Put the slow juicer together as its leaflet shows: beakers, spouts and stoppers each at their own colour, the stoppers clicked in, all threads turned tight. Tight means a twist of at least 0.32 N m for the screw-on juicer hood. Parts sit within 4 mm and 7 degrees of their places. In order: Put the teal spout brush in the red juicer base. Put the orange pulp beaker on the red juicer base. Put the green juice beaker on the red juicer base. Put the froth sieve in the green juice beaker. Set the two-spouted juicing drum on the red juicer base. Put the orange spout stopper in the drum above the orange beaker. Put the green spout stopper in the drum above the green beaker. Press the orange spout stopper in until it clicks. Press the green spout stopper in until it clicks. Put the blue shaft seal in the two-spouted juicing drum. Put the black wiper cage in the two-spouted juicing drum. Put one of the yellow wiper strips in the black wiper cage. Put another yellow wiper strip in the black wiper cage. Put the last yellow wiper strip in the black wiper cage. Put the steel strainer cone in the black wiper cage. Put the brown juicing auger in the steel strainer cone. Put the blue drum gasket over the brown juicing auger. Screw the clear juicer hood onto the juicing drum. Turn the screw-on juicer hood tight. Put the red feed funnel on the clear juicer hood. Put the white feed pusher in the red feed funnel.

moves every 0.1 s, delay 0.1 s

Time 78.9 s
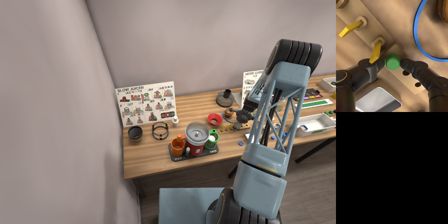C550 R633734419503600505551495586024t500475676i530625656m500522678r470621660e603566362

Rt500505498i500493506m500491497r500500499
Rt500509497i500493506m500488495r500496503
Rt500509497i500492506m500488496r500494505
Rt500510497i500492506m500488496r500494504
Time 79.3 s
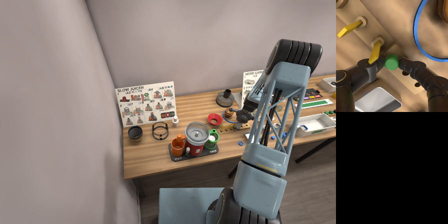C550 R633734419502600504551495586021t500475676i530618662m500519677r470614666e603566362

Ri500492506r500496503
Ri500492505r500497502
Ri500492505r500495503
R500499500i500492505r500497502
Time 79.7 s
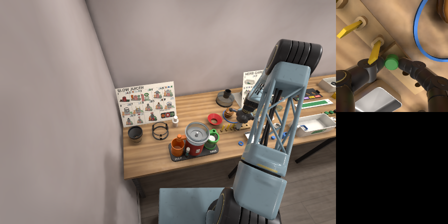C550 R633734419502600504551495586020t500475676i530608669m500519677r470609670e603566362

R500495500i500492505r500497502
R500490500i500492505r500496502
R500488500500499500500i500493503r500498501
R500487500i500496502r500498501
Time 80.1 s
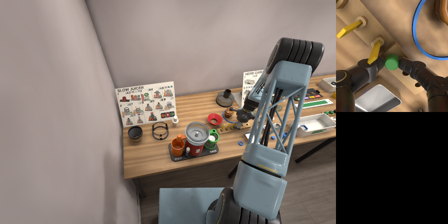C550 R633731419502600504551495586020t500475676i530599675m500519677r470604672e602564361

R500487500i500497501r500497501
R500488500i500497501
R500493500r500497502
Rr500495502
